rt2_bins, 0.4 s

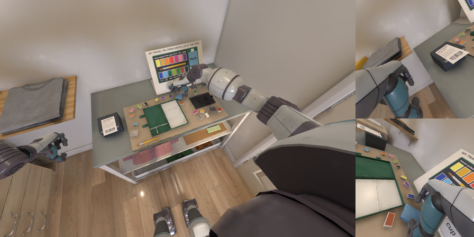R 744 -237 37, 2 2 -100, 66 75 3, 31, tips 23 22 141, 24 92 136, 9 55 93. L 483 441 112, -1 0 -100, -100 -8 1, 22, tips 24 -28 133, 26 -86 135, 8 -54 93. Camera 99 -22 733, 53 -17 -83, -31 -95 0

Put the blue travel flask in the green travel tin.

0 127 127 126 128 128 128 191 128 128 129 128 128 127 127 128 128 128 128 128 128 128 128 213 128 129 127 128 128 128 129 128 128
